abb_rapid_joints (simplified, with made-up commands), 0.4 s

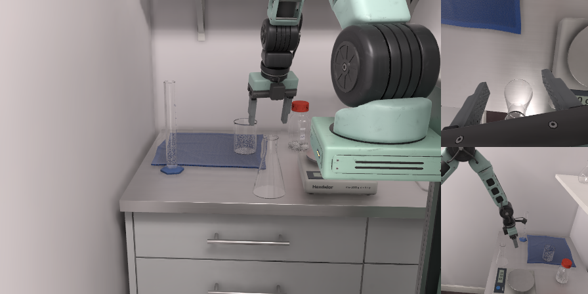R joints 72 37 -2 115 6 12 -6, 368 -613 172, 8 -26 -96, -96 -29 0, 75. Torso joints 877. Camera 416 651 509, 5 -95 -31, -100 -6 0
MoveAbsJ [71.9,37.0,-1.9,115.2,6.3,11.8,-6.0], v10, fine, tool0;
g_MoveTo 75.5;
Set_torso [877.2];

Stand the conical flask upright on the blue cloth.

MoveAbsJ [69.9,29.6,-2.1,128.1,6.5,7.8,-5.4], v200, fine, tool0;
